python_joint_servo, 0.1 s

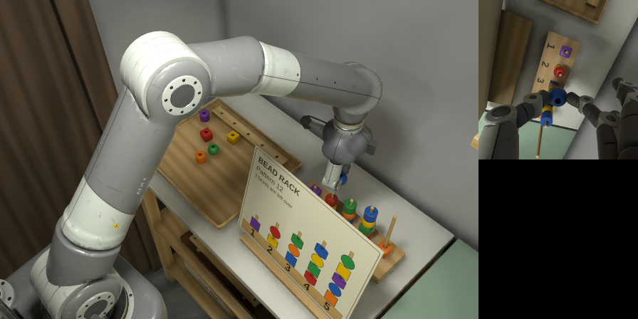R joints 8 32 -10 93 -9 62 -47, 637 -145 193, 5 1 -100, 98 17 6, 24, tips 0 -25 176, 30 95 177, 0 23 178, -30 102 174. Torso joints 722. Base. Camera -20 -485 1116, 45 45 -77, 67 -74 -5
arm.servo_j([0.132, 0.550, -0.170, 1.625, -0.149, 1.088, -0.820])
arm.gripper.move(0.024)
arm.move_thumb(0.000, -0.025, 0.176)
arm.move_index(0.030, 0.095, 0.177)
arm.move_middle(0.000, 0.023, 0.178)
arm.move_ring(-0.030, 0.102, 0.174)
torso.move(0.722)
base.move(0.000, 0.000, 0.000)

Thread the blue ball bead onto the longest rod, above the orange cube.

arm.servo_j([0.208, 0.570, -0.203, 1.549, -0.160, 1.170, -0.849])
arm.gripper.move(0.009)
arm.move_thumb(0.000, -0.015, 0.173)
arm.move_index(0.030, 0.095, 0.176)
arm.move_middle(0.000, 0.007, 0.173)
arm.move_ring(-0.030, 0.107, 0.170)
